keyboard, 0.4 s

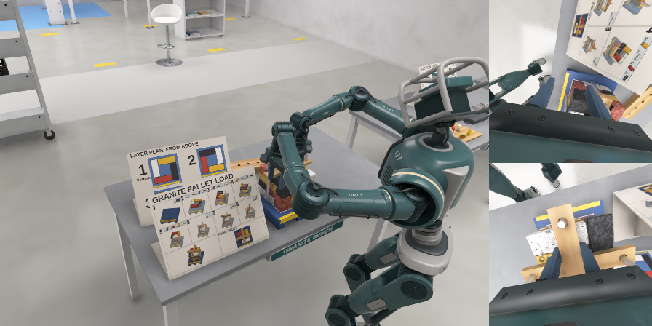R 248 810 1180, 5 100 -7, -84 0 -54, 35. L 155 768 1037, -1 100 0, -54 0 84, 58. Base. Camera 1034, 3 56 83, 100 -5 0

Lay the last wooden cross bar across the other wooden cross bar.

R> z23
